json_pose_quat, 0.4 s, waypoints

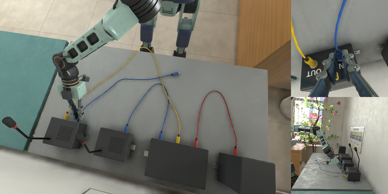R 713 -318 55, 65 0 -76, 0 100 1, 14. Base. Camera 750 66 761, -26 -11 -96, -21 98 -6
{"arm": {"position": [0.713, -0.318, 0.055], "rotation": [0.347, 0.002, 0.938, 0.003], "gripper": 0.014}, "base": [0.000, 0.000, 0.000]}

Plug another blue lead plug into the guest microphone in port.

{"arm": {"position": [0.711, -0.318, 0.056], "rotation": [0.348, 0.001, 0.938, 0.004], "gripper": 0.025}}
